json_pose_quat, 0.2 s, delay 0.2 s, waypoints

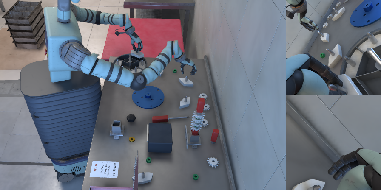R 684 -217 88, 0 0 -100, 93 -36 0, 36, tips 12 15 104, 18 63 105, 3 64 105. L 468 74 99, 1 0 -100, -64 77 -1, 6, tips 13 -28 105, 18 -46 106, 4 -46 105. Base. Camera 60 -1302 1089, 22 68 -69, 95 -31 0
{"right": {"position": [0.684, -0.217, 0.088], "rotation": [0.001, 0.824, 0.567, 0.001], "gripper": 0.036, "thumb": [0.012, 0.015, 0.104], "index": [0.018, 0.063, 0.105], "middle": [0.003, 0.064, 0.105]}, "left": {"position": [0.468, 0.074, 0.099], "rotation": [0.003, -0.340, 0.940, -0.003], "gripper": 0.006, "thumb": [0.013, -0.028, 0.105], "index": [0.018, -0.046, 0.106], "middle": [0.004, -0.046, 0.105]}, "base": [0.000, 0.000, 0.000]}

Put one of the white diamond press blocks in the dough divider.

{"right": {"position": [0.684, -0.217, 0.078], "rotation": [0.001, 0.819, 0.574, 0.000], "gripper": 0.030, "thumb": [0.012, 0.021, 0.104], "index": [0.018, 0.058, 0.105], "middle": [0.003, 0.059, 0.105]}, "left": {"position": [0.467, 0.073, 0.093], "rotation": [0.003, -0.343, 0.939, -0.003], "gripper": 0.000, "thumb": [0.015, -0.040, 0.101], "index": [0.017, -0.036, 0.102], "middle": [0.004, -0.043, 0.104]}}
